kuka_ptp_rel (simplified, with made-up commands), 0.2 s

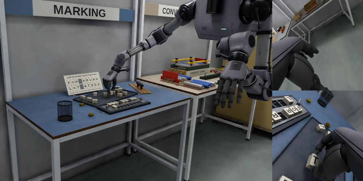R joints -23 61 82 95 -33 -49, 340 -593 51, 0 -1 -100, 94 34 0, 12, tips 14 27 124, 22 65 125, 5 44 68, -11 40 60, -27 37 55. L joints -4 7 139 -9 -101 23, 380 331 260, 1 0 -100, -91 -42 -1, 96, tips 15 12 123, 26 -105 124, 5 -106 125, -16 -106 122, -40 -102 103. Torso joints 509. Base. Camera 1109 854 501, -54 -80 -26, -83 55 5

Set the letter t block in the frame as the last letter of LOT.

R: PTP_REL {A1 -7.79, A2 2.85, A3 11.06, A4 -17.23, A5 7.88, A6 25.46}
R: GRIP(0.0)
R: SET_middle({middle_x 0.0, middle_y 0.0, middle_z -1.9})
R: SET_ring({ring_x 0.0, ring_y 1.0, ring_z -1.9})
L: PTP_REL {A1 -0.07, A2 0.40, A3 0.06, A4 0.27, A5 -0.04, A6 0.27}
